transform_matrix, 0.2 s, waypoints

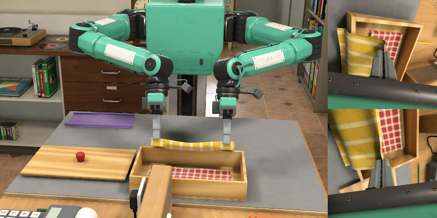R 783 -27 132, 45 3 -89, 89 1 45, 2. L 784 179 128, 45 1 -89, 89 1 45, 2. Base. Camera 2014 151 711, -92 -12 -37, -12 99 0
right matrix: -0.026 0.892 0.452 0.783 0.999 0.015 0.028 -0.027 0.019 0.453 -0.891 0.132; gripper: 0.002
left matrix: -0.014 0.892 0.452 0.784 1.000 0.011 0.010 0.179 0.004 0.453 -0.892 0.128; gripper: 0.002
base: 0.000 0.000 0.000

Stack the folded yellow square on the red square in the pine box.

right matrix: -0.028 0.856 0.516 0.826 0.999 0.015 0.028 -0.028 0.016 0.517 -0.856 0.104; gripper: 0.000
left matrix: -0.010 0.857 0.516 0.826 1.000 0.007 0.007 0.179 0.002 0.516 -0.857 0.101; gripper: 0.000
